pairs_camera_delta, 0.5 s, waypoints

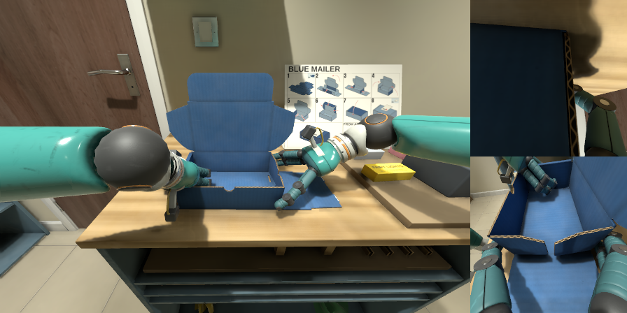R 91 57 381, -85 46 25, 0 -48 88, 126, tips 0 -80 143, 12 83 142, -12 80 143. L -117 61 405, -2 25 97, -100 0 -2, 8, tips 0 15 130, 12 -12 130, -12 -10 131. Base. Head 0 31. Camera 276, 0 -85 -52

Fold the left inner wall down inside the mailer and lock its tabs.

R: position x=+0 y=-1 z=+1 rotation rx=-0.1 ry=+0.0 rz=+0.0 thumb thumb_x=+0 thumb_y=-1 thumb_z=+0 index index_x=+0 index_y=-5 index_z=+3 middle middle_x=+0 middle_y=+0 middle_z=+1 | L: position x=-3 y=-9 z=-9 rotation rx=-1.2 ry=+0.7 rz=-0.1 grip=+22 thumb thumb_x=+0 thumb_y=+11 thumb_z=+1 index index_x=+0 index_y=-11 index_z=+1 middle middle_x=+0 middle_y=-13 middle_z=+0 | base forward=+0 left=+0 turn_left=+0.0 | head pan=+0.1 tilt=+0.0
